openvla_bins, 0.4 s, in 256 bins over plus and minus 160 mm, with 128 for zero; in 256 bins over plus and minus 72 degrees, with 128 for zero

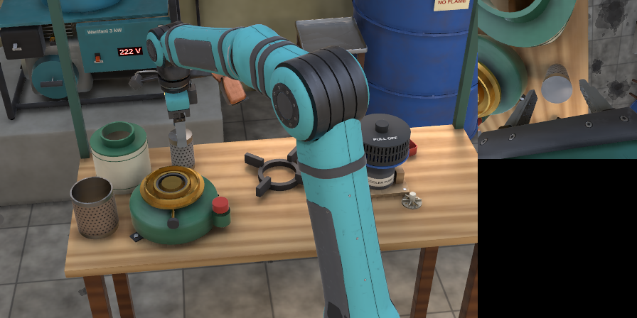R -135 -64 1686, 3 79 62, -18 -60 78, 76. Camera 1799, -4 -79 -62

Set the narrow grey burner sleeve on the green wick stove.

128 141 137 128 128 128 175
